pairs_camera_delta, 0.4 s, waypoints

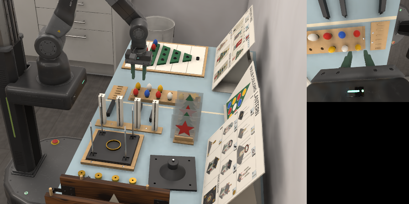R -65 -113 1835, -2 82 58, -99 -12 12, 36. Base. Camera 1041, 2 -82 -57

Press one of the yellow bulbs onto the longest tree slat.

position x=-1 y=+4 z=-5 rotation rx=-0.5 ry=+0.1 rz=+0.1 | base forward=+0 left=+0 turn_left=+0.0
